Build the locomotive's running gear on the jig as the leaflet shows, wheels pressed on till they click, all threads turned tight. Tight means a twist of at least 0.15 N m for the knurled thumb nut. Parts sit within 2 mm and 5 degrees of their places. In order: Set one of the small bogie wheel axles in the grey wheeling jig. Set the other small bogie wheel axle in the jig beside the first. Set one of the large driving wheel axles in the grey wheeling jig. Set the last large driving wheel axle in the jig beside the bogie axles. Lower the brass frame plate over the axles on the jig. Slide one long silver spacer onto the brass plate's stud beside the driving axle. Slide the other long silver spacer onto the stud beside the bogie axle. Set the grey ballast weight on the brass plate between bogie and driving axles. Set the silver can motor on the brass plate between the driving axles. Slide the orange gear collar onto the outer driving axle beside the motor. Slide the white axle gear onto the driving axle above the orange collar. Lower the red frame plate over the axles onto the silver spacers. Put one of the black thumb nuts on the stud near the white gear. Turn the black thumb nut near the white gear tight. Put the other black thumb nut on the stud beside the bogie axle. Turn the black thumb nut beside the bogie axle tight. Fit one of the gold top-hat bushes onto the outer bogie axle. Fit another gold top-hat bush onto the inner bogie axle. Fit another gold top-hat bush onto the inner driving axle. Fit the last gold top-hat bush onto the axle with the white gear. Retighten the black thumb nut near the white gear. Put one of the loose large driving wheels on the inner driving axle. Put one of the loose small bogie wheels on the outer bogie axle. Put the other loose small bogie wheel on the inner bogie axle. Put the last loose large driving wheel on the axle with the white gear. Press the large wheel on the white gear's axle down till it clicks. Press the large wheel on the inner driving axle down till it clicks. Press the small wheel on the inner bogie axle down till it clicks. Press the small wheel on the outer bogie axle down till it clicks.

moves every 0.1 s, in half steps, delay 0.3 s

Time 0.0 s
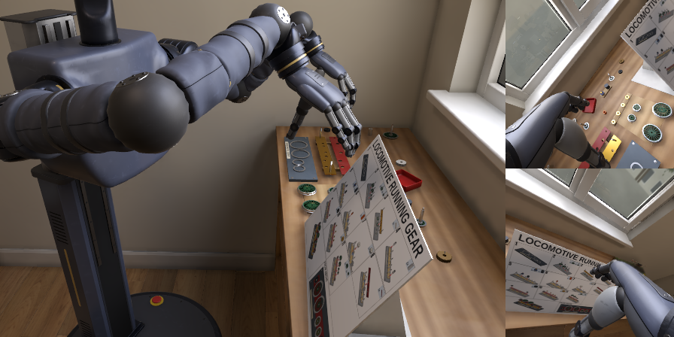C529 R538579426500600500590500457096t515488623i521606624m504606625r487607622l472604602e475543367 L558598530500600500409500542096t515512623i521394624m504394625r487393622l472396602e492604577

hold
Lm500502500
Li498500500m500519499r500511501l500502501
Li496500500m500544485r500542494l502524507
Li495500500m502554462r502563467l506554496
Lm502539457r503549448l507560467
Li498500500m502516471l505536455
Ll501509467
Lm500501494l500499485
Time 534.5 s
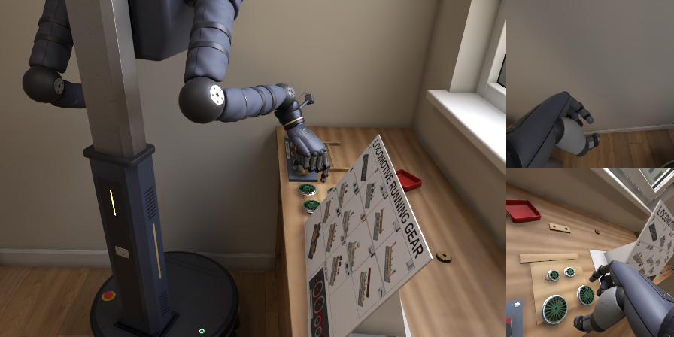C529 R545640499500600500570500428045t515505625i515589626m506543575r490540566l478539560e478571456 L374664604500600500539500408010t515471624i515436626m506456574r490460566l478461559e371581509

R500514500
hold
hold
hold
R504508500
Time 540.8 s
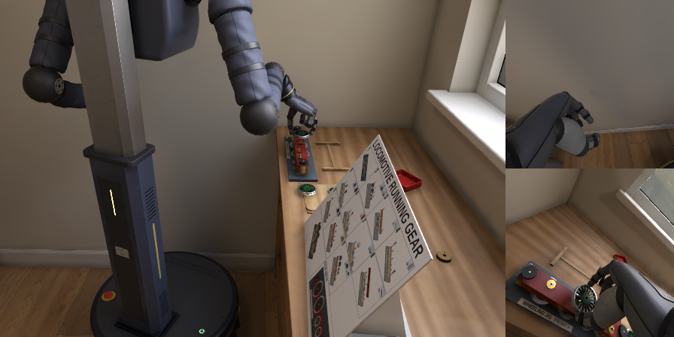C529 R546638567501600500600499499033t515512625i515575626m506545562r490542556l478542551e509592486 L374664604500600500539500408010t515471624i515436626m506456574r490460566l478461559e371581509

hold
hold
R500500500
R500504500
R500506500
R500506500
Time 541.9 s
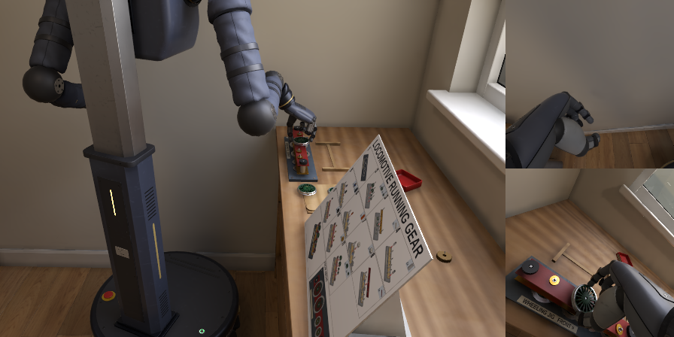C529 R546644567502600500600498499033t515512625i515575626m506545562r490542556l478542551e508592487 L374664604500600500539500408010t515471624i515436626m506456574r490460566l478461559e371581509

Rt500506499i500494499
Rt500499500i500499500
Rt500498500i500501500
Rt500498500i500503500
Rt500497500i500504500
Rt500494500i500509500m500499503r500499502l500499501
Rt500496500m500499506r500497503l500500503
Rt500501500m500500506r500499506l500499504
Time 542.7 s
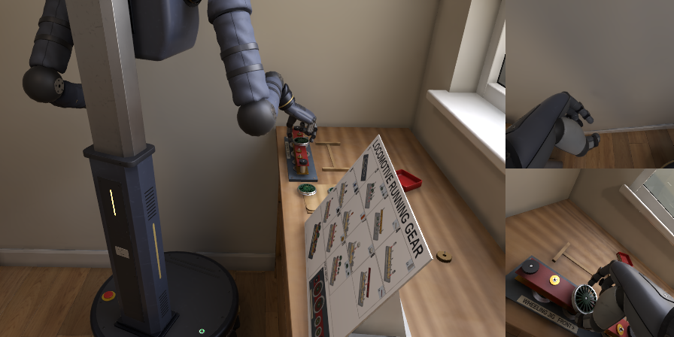C529 R546644567502600500600498499037t515509624i515578626m506545562r490542556l478542551e508592487 L374664604500600500539500408010t515471624i515436626m506456574r490460566l478461559e371581509

Rt500502500i500501500m500500506r500500504l501497504
Rm500500505r500499503l501498505
Rm500499504r500500502
Rm500499503r500500502
Rr500500502l500500501
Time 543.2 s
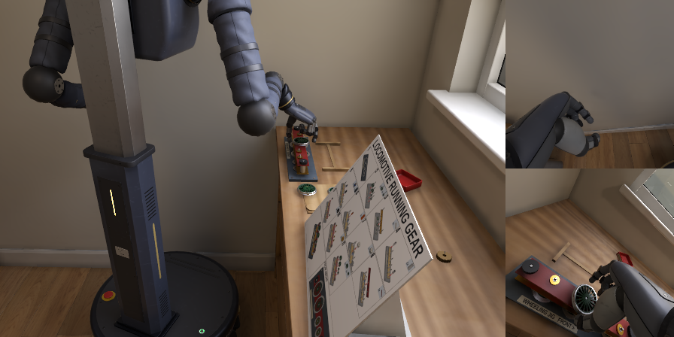C529 R546644567502600500600498499043t515507624i515586626m506544570r490540562l478539556e508592487 L374664604500600500539500408010t515471624i515436626m506456574r490460566l478461559e371581509

R500496500m500500501r500500502l500500501
R500492500
R500484500r500501501
R500474500e510496498
R500470500e512496498
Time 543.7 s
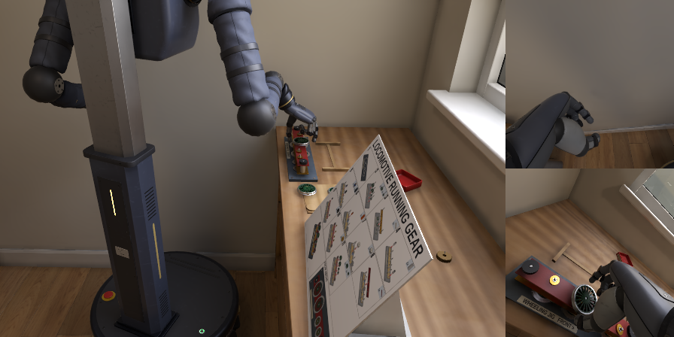C529 R546644567502600500600498499042t515507624i515586626m506543574r490540565l478539559e508592487 L374664604500600500539500408010t515471624i515436626m506456574r490460566l478461559e371581509

R500474500
R500484500
hold
R500498500
hold
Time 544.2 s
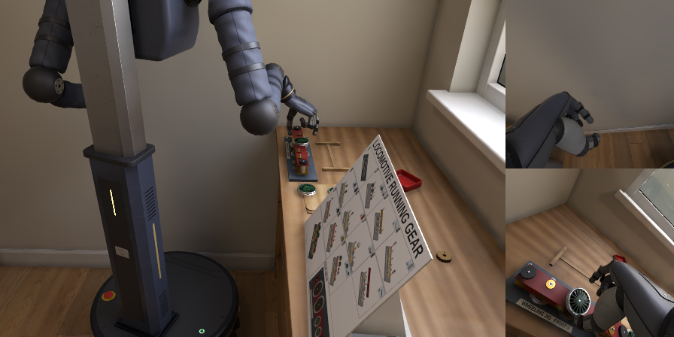C529 R546637567502600500600498499042t515507624i515586626m506543574r490540566l478539559e509592486 L374664604500600500539500408010t515471624i515436626m506456574r490460566l478461559e371581509

hold
Ri500501500
Rt500496500i500506500
Rt500489500i500513500
Rt500483499i500516498
Rt500485499i500512498
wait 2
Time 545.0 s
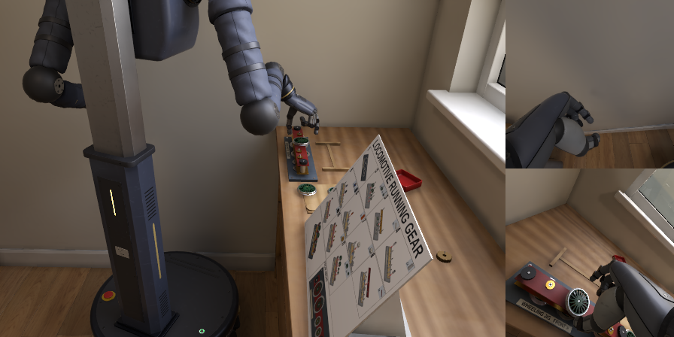C529 R546637567502600500600498499051t515503625i515594626m506543574r490540566l478539559e510592486 L374664604500600500539500408010t515471624i515436626m506456574r490460566l478461559e371581509

hold
hold
R504500482500502500500t500508501i500492501
R510500462500504500500t500511501i500488501
R516502434500506498500t500513500i500489500
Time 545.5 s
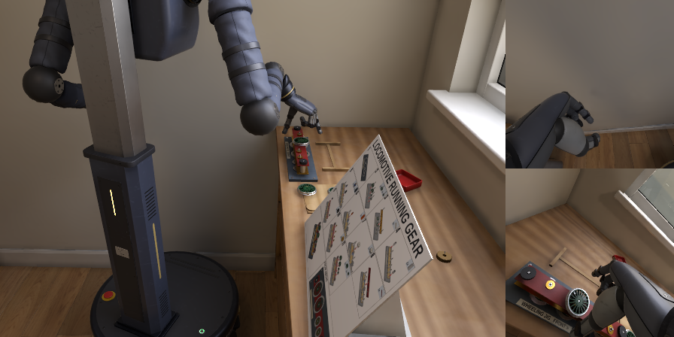C529 R546637567502600500600498499071t515488623i515604624m506543574r490540566l478539559e510592486 L374664604500600500539500408010t515471624i515436626m506456574r490460566l478461559e371581509

R522502412500508498500t500511496i500494498e492454426
R526502398500510500500t500512490i500492488e490444418
R528502396500510500500t501512484i501489482e484440420
R528502396500510498500t501510487i501490485e480438426
R528502396500510498500t499502497i500500499
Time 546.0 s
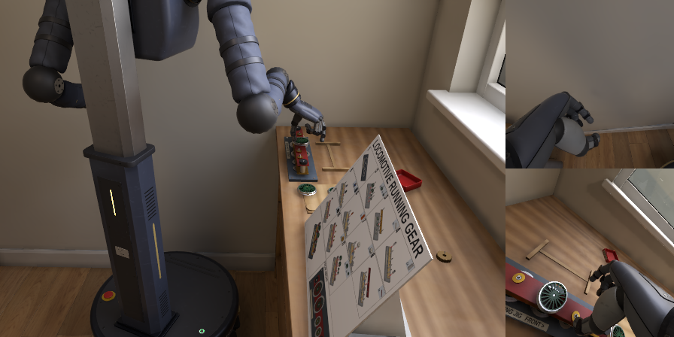C529 R550637551502600500600498494046t515505622i515589625m506543574r490540566l478539559e508585475 L374664604500600500539500408010t515471624i515436626m506456574r490460566l478461559e371581509

R526502394500510498500t500504498i500498501m500500498r500500499l501500499
R526502394498510498500t500503498i500497498m500501500r500500501l501500500
R528508396498510498500t500500499i500498498m501500500r499500500e458452460
R528516398500510500500t500502500i501498498m500500498r500500498l500500498e434480478
R524534410500510498500t500500499m500500501r500500501l499500500e416516502
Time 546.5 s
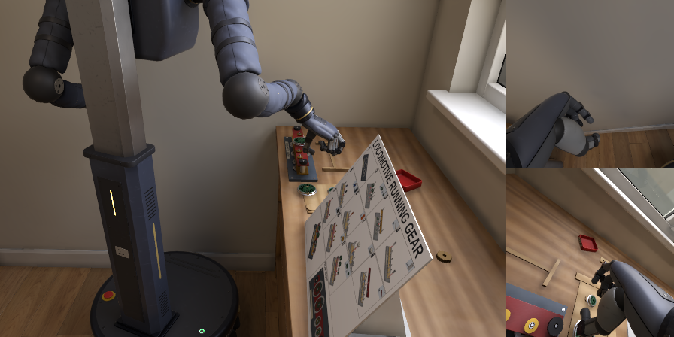C529 R558638522503600500599497484028t516517609i516577611m506543573r490540565l479539559e502568455 L374664604500600500539500408010t515471624i515436626m506456574r490460566l478461559e371581509

R518550426500510498500t500501499i500499499m500500501r500500501l500500501e420542524
R510552458498508498500e442550534
R502544488e470540530
R500526502e488522518
hold
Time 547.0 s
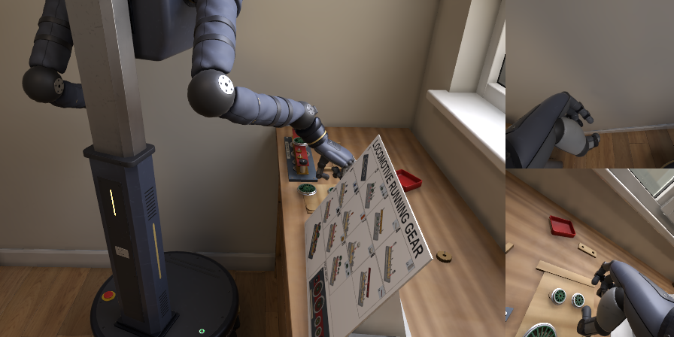C529 R564646498504600500597496475025t516519607i516575608m506544574r490540566l479539559e485566452 L374664604500600500539500408010t515471624i515436626m506456574r490460566l478461559e371581509

hold
hold
R502506500
R504516500500502500500
R504530500
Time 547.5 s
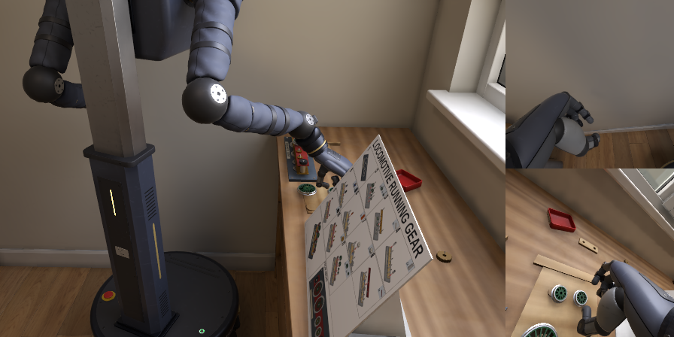C529 R564651497504600499597496475025t516519607i516575608m507544574r490540566l479539560e481572456 L374664604500600500539500408010t515471624i515436626m506456574r490460566l478461559e371581509

R502538500
R502532500
R500520500
R500510500
hold
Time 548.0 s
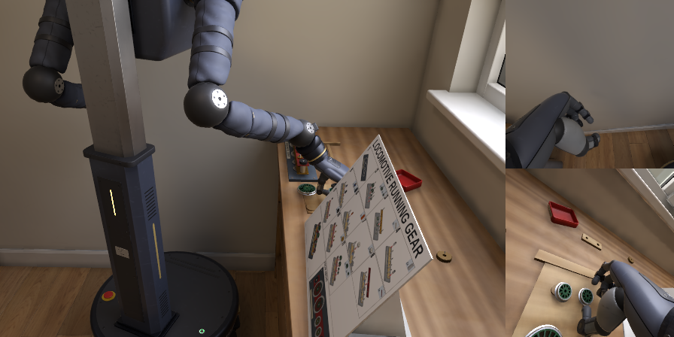C529 R565658497504600499596496474025t516519607i516575608m507544574r490540566l479539560e481575459 L374664604500600500539500408010t515471624i515436626m506456574r490460566l478461559e371581509

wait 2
Rt501504500i501495500
hold
Ri501495500
Rt500502499i500495500
Ri500495500
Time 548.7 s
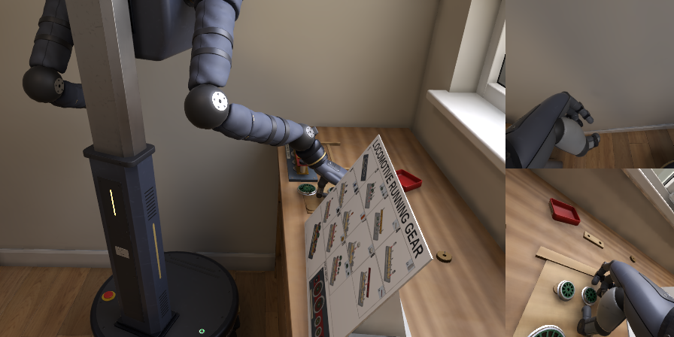C529 R565660497504600499596496474024t516520607i516573608m507544574r490540566l479539560e481576460 L374664604500600500539500408010t515471624i515436626m506456574r490460566l478461559e371581509

Rt501503500i501495500
Rt501504500i501495500
Rt501500500i500499500
Rt500502499i500497498m500500499r500500499l500500499
Rt500505498i501494497m500500497r500500497l500500497
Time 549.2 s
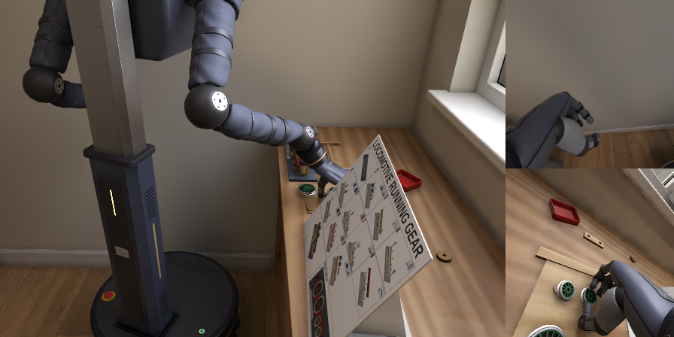C529 R565660497504600499596496474016t517524606i517565608m507544574r490540566l479539560e481576460 L374664604500600500539500408010t515471624i515436626m506456574r490460566l478461559e371581509

Rt500506498l501500497
Ri501493497m500500497r500500497
Rm500500497r500500497l501501498
Rm500500497l501500498
Rm500500497r500500497l500500498
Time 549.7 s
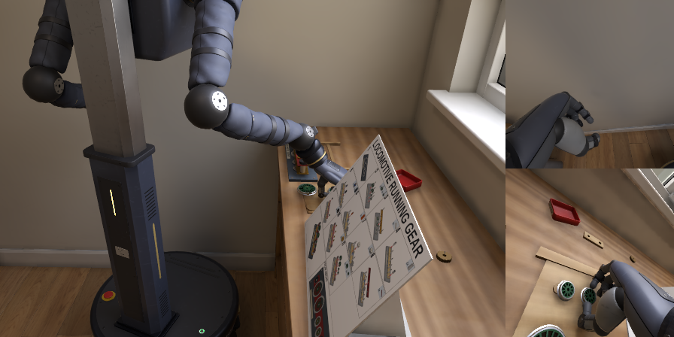C529 R565659497504600499596496474015t517525607i518566608m507544572r490540564l479539557e481576460 L374664604500600500539500408010t515471624i515436626m506456574r490460566l478461559e371581509

R500500498
R500494498m500500497r500501497l500500498
R502484500
R502474502t499505497m500500497r500501498l500501498
R498456506500496500500e506474478
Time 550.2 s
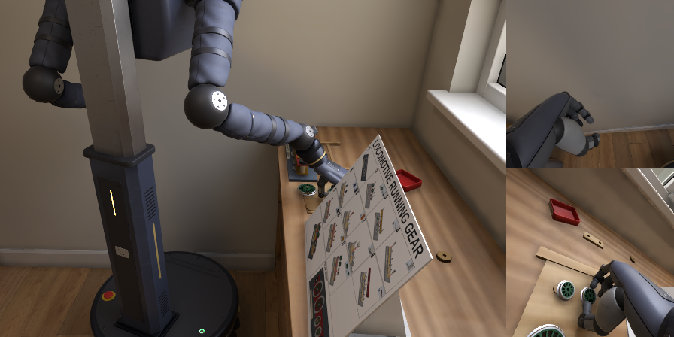C529 R565659497504600499596496474015t518525607i517566608m507544567r490540560l479540554e481576460 L374664604500600500539500408010t515471624i515436626m506456574r490460566l478461559e371581509

R490434514500492502500e508460466
R480430538502490502500m500501499r500501499l500501499e504470476
R468450564502488502500e498494496
R458470582500486502500e496516512
R456484590498486502500r499501499e498528522
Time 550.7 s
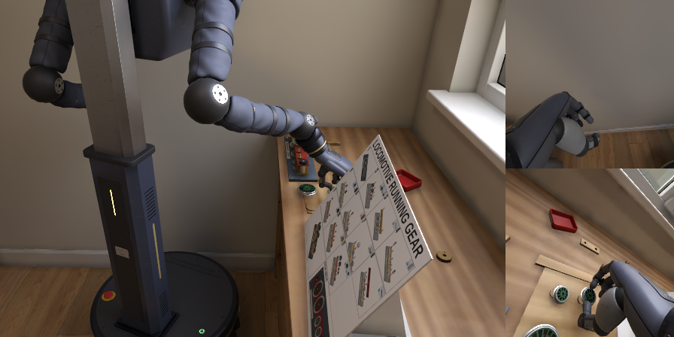C529 R564649498504600499597496477014t518525607i517566608m507544564r490541557l478541552e482571455 L374664604500600500539500408010t515471624i515436626m506456574r490460566l478461559e371581509

R456492592500488500500e498536530
R454498590500488500500e504536532
R454498588500488502500e514532528
R458498584500488502500e528528526
R466498570502488502500e524524524
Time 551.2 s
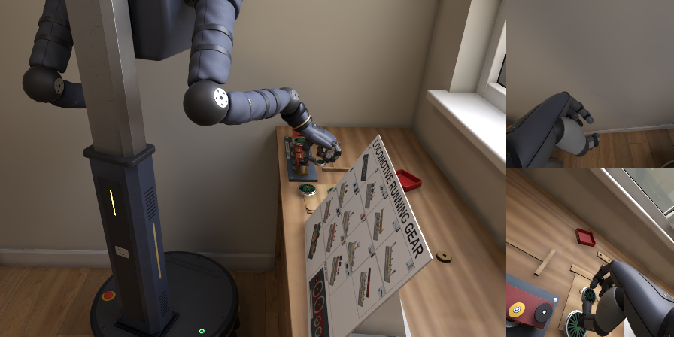C529 R553641520503600499599497488015t518525607i517566608m507545563r490542556l478541551e481575459 L374664604500600500539500408010t515471624i515436626m506456574r490460566l478461559e371581509

R476498548502492502500e512520520
R486498528
R494500512500498500500
hold
hold
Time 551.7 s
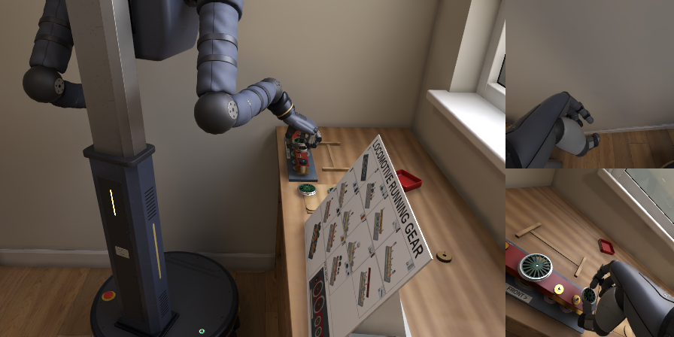C529 R543641540502600500600498498015t518525607i517566608m507545563r490543556l478541551e485582466 L374664604500600500539500408010t515471624i515436626m506456574r490460566l478461559e371581509

hold
R500510498t498504497
R498520498502500498500
R498524498
R500522500
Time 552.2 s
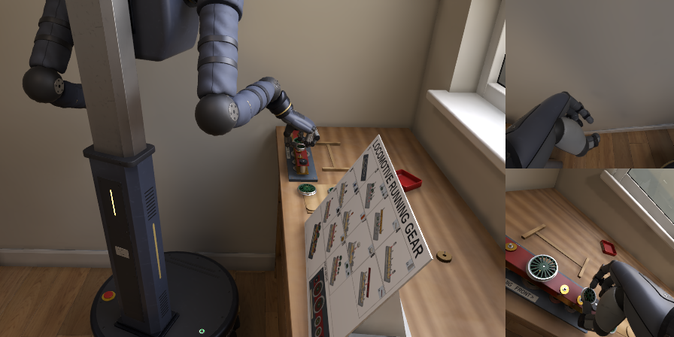C529 R543641541502600500600498499015t518525607i517566608m507545563r490543556l478541551e485583467 L374664604500600500539500408010t515471624i515436626m506456574r490460566l478461559e371581509

R500514500
hold
hold
hold
hold
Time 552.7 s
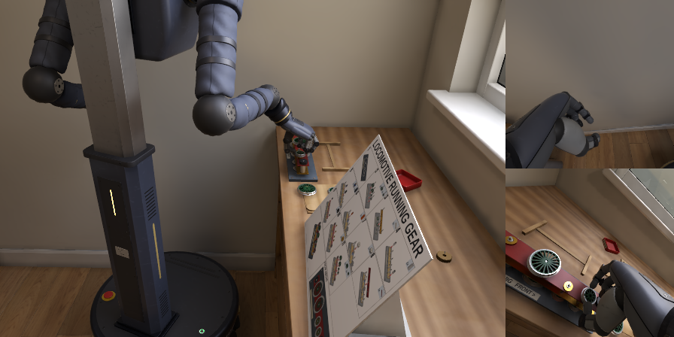C529 R542646541503600501600497499015t516525607i517566609m507545563r490543556l478541551e484584468 L374664604500600500539500408010t515471624i515436626m506456574r490460566l478461559e371581509

R500500502
hold
R500504500
R500506500
R500506500
R500506500
R500504500
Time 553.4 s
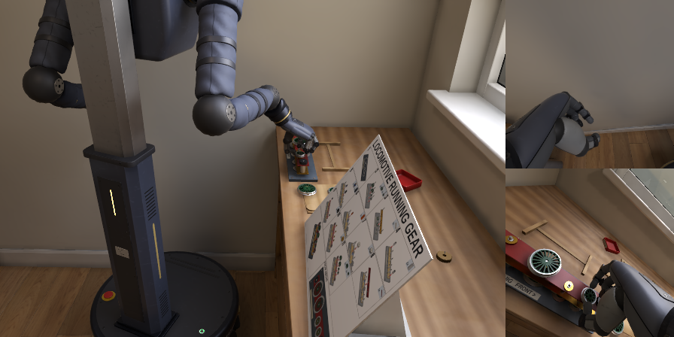C529 R542646541503600501600497499015t516525607i517566609m507545563r490543556l478541551e484584468 L374664604500600500539500408010t515471624i515436626m506456574r490460566l478461559e371581509

R500502500
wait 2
Rt500502499i501496499
Rt500500501i500499500
Rt500498500i500502500
Rt499497500i499503500
R500502500t499496500i499505500m500500501r500500501
Rt500495499i499507499m500499505r500498503l501498503
Rm500500506r500498506l501498505
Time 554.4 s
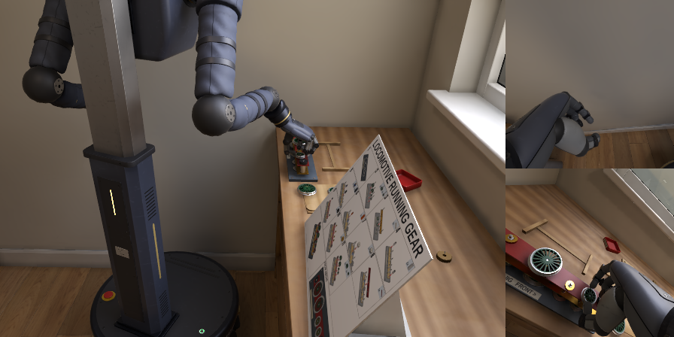C529 R542647541503600501600497499016t516525607i517566609m507545563r490543556l478541551e484584468 L374664604500600500539500408010t515471624i515436626m506456574r490460566l478461559e371581509

Rm500500506r500499504l501498505
Rm500500506r500500502l500500502
Rr500500502l500500502
Rm500499503
Rr500500502
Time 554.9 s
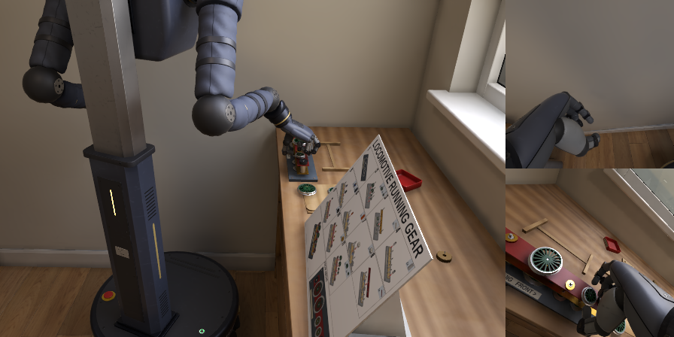C529 R542647541503600501600497499026t516519606i516575608m507544569r490541561l479539556e484584468 L374664604500600500539500408010t515471624i515436626m506456574r490460566l478461559e371581509

Rr500500502l501500502
Rr500500502
Rr500500502
R500496500
R500486500
R500470500
R500454500e508492490
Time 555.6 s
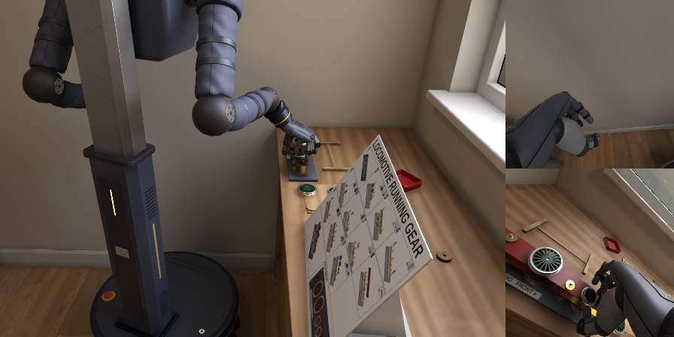C529 R542647541503600501600497499025t516519606i516575608m507543574r490541565l479539559e484584468 L374664604500600500539500408010t515471624i515436626m506456574r490460566l478461559e371581509

R510450484500502500500e512482480
R528460456500504500500e514466464
R544476430500504500500
R554494418500504498500
R556510414500504498500
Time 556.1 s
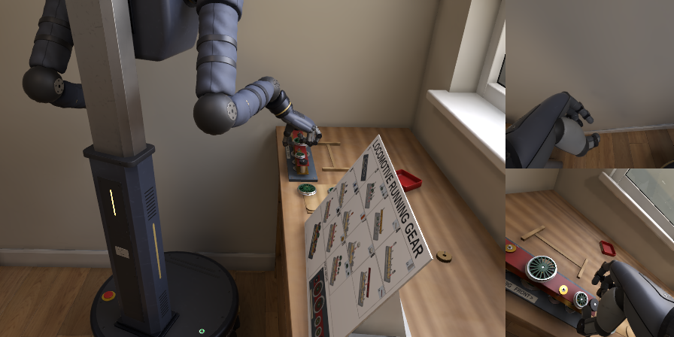C529 R543639540503600501600497499025t516519606i516575608m507543574r490541566l479539559e485582465 L374664604500600500539500408010t515471624i515436626m506456574r490460566l478461559e371581509

R556520414500506500500e510454464
R550534422498506500500e512470478
R540554438498504498500e506492494
R526560458500504498500
R512550482
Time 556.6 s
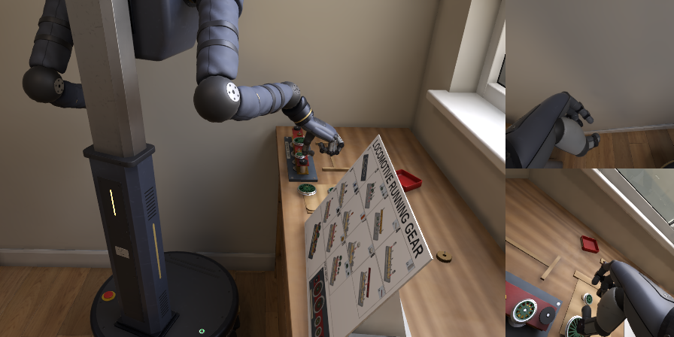C529 R557638518503600501600497494025t516519606i516575608m507543574r490541566l479539559e488569454 L374664604500600500539500408010t515471624i515436626m506456574r490460566l478461559e371581509

R502532498
hold
R498502500
hold
hold
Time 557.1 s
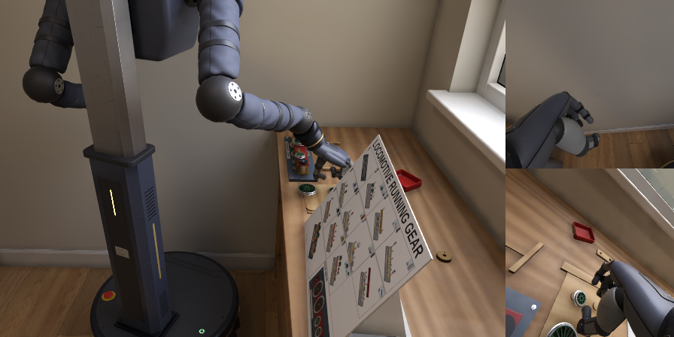C529 R563651509504600500600496492025t516519606i516575608m507543574r490541566l479539559e488570455 L374664604500600500539500408010t515471624i515436626m506456574r490460566l478461559e371581509

R502508500
R506516500498502500500
R506528500
R504538500
R500534500
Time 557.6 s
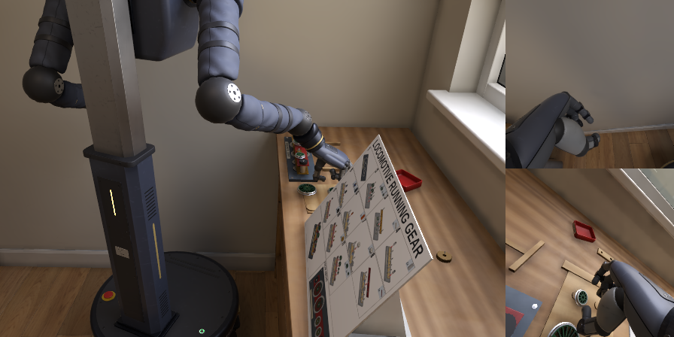C529 R563652509504600500600496491025t516519606i516575608m507543574r490541566l479539559e488571455 L374664604500600500539500408010t515471624i515436626m506456574r490460566l478461559e371581509

R500522500
R500512500
Rt501500500
hold
Rt501500500
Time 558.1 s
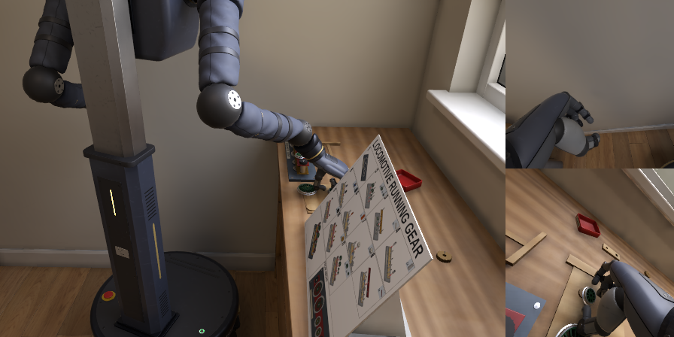C529 R564660509504600499599496491025t516519606i516575608m507543574r490541566l479539559e488575459 L374664604500600500539500408010t515471624i515436626m506456574r490460566l478461559e371581509

hold
hold
Rt500504500i501495500
hold
Ri501495500
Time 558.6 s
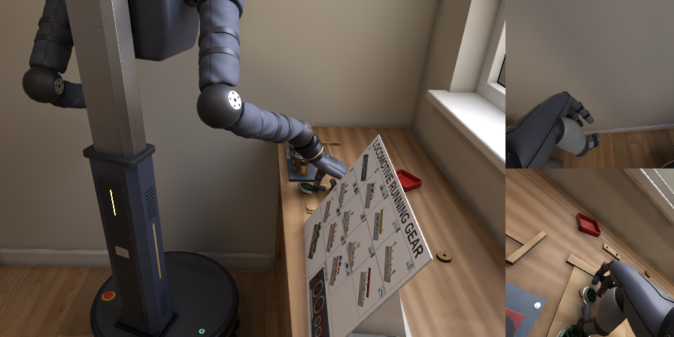C529 R564660509504600499600496491025t517519606i516575608m507543574r490541566l479539559e488576459 L374664604500600500539500408010t515471624i515436626m506456574r490460566l478461559e371581509

Rt500502500i500495500
Ri500495500
Rt500503500i500495500
Rt500504500i500495500
Rt500501499i500498499
